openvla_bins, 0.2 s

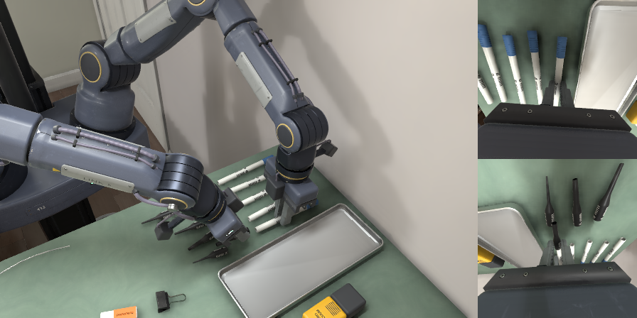R 2 139 849, 42 47 78, -49 -60 63, 14. L 90 115 895, -8 75 66, 49 61 -63, 11. Camera 728, -1 -72 -70

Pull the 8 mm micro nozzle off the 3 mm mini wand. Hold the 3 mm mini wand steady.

128 128 128 128 128 128 0 128 130 130 128 128 128 0
